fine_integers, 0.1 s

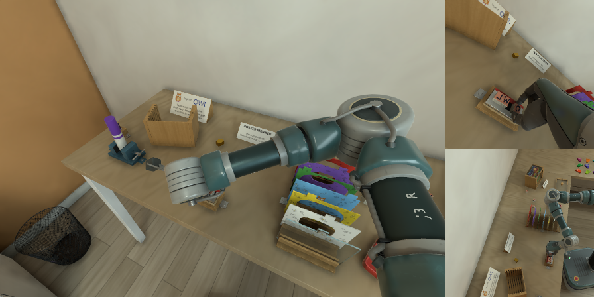R 449 59 850, 2 0 -100, 93 -36 2, 8, tips 15 29 124, 16 59 126, 7 45 63, -10 43 56, -22 42 51. Base. Camera 135 3 1334, 71 4 -70, 6 -100 0
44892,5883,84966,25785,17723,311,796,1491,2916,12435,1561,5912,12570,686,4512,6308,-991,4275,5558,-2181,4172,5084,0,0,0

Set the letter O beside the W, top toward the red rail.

45377,7082,84838,25783,17733,323,0,1593,4016,12190,1718,4776,12198,683,4514,6297,-1012,4224,5602,-2143,4172,5086,3,3,1
